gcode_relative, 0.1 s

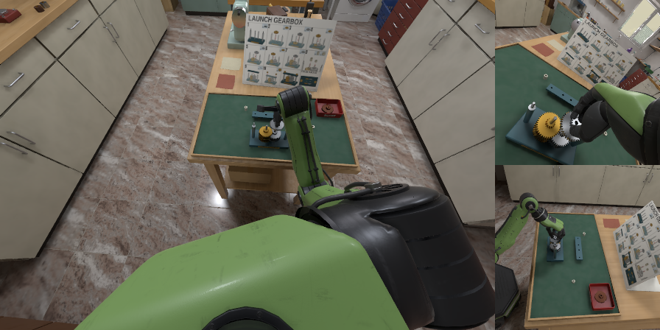R 504 -258 136, 0 0 -100, 91 -42 0, 10, tips 15 33 124, 24 57 125, 6 60 125, -10 43 56. Base. Camera 111 -18 639, 43 -13 -89, -29 -96 0

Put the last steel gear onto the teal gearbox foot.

G91 G1 X0.4 Y0.3 Z-1.6 A0.0 B0.0 C0.2 S0.0
